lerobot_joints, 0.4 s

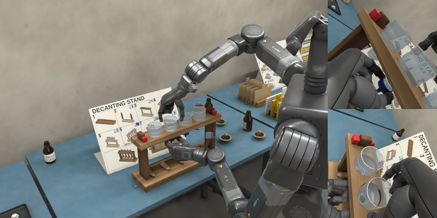R joints 116 34 -116 105 -103 48 -126, 507 -80 259, -1 0 -100, 90 43 0, 44, tips 15 6 124, 15 87 126, 6 43 74, -10 40 66, -22 39 60. L joints 14 0 -49 95 -67 -48 162, 506 -72 167, 75 -66 0, -66 -75 0, 14, tips 15 -26 124, 15 -65 125, 7 -45 63, -10 -43 56, -22 -42 51. Torso joints 339. Base. Camera -20 986 910, 41 -79 -45, -89 -44 -4
{"right_j1.pos": 115.5, "right_j2.pos": 34.1, "right_j3.pos": -115.6, "right_j4.pos": 105.0, "right_j5.pos": -102.5, "right_j6.pos": 48.4, "right_j7.pos": -126.3, "right_grip.pos": 46, "right_thumb_x.pos": 14.8, "right_thumb_y.pos": 6.3, "right_thumb_z.pos": 124.4, "right_index_x.pos": 14.9, "right_index_y.pos": 87.0, "right_index_z.pos": 125.6, "right_middle_x.pos": 6.4, "right_middle_y.pos": 43.3, "right_middle_z.pos": 74.3, "right_ring_x.pos": -10.0, "right_ring_y.pos": 40.2, "right_ring_z.pos": 65.9, "right_little_x.pos": -21.6, "right_little_y.pos": 38.7, "right_little_z.pos": 59.7, "left_j1.pos": 13.6, "left_j2.pos": 0.4, "left_j3.pos": -49.3, "left_j4.pos": 95.3, "left_j5.pos": -67.4, "left_j6.pos": -47.7, "left_j7.pos": 161.8, "left_grip.pos": 15, "left_thumb_x.pos": 15.2, "left_thumb_y.pos": -25.8, "left_thumb_z.pos": 124.3, "left_index_x.pos": 14.9, "left_index_y.pos": -65.3, "left_index_z.pos": 125.1, "left_middle_x.pos": 6.6, "left_middle_y.pos": -44.8, "left_middle_z.pos": 62.6, "left_ring_x.pos": -10.0, "left_ring_y.pos": -43.3, "left_ring_z.pos": 55.7, "left_little_x.pos": -21.9, "left_little_y.pos": -42.1, "left_little_z.pos": 50.6, "t1.pos": 338.8, "forward.pos": 0.0, "left.pos": 0.0, "turn_left.pos": 0.0}

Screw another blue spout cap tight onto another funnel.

{"right_j1.pos": 115.3, "right_j2.pos": 34.2, "right_j3.pos": -115.7, "right_j4.pos": 105.1, "right_j5.pos": -102.9, "right_j6.pos": 48.3, "right_j7.pos": -125.7, "right_grip.pos": 45, "right_thumb_x.pos": 14.8, "right_thumb_y.pos": 8.8, "right_thumb_z.pos": 124.4, "right_index_x.pos": 14.9, "right_index_y.pos": 85.6, "right_index_z.pos": 125.6, "right_middle_x.pos": 6.4, "right_middle_y.pos": 43.3, "right_middle_z.pos": 74.4, "right_ring_x.pos": -10.1, "right_ring_y.pos": 40.1, "right_ring_z.pos": 65.9, "right_little_x.pos": -21.4, "right_little_y.pos": 38.7, "right_little_z.pos": 59.7, "left_j1.pos": 13.6, "left_j2.pos": 0.4, "left_j3.pos": -49.3, "left_j4.pos": 95.3, "left_j5.pos": -67.5, "left_j6.pos": -47.8, "left_j7.pos": 161.9, "left_grip.pos": 0, "left_thumb_x.pos": 17.6, "left_thumb_y.pos": -46.6, "left_thumb_z.pos": 118.3, "left_index_x.pos": 17.9, "left_index_y.pos": -45.7, "left_index_z.pos": 118.2, "left_middle_x.pos": 6.6, "left_middle_y.pos": -44.8, "left_middle_z.pos": 62.5, "left_ring_x.pos": -10.1, "left_ring_y.pos": -43.5, "left_ring_z.pos": 55.6, "left_little_x.pos": -21.5, "left_little_y.pos": -42.1, "left_little_z.pos": 50.5, "t1.pos": 338.9, "forward.pos": 0.0, "left.pos": 0.0, "turn_left.pos": 0.0}
